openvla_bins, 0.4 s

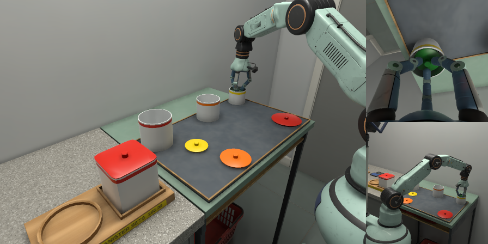R 270 -167 1133, -1 87 49, -100 -1 0, 22, tips 0 -19 146, 16 9 146, -16 9 146. Base. Camera 1393, -3 -88 -48

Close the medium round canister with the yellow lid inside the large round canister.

123 133 93 128 128 128 39 128 128 128 128 128 128 128 128 128 128 128 128
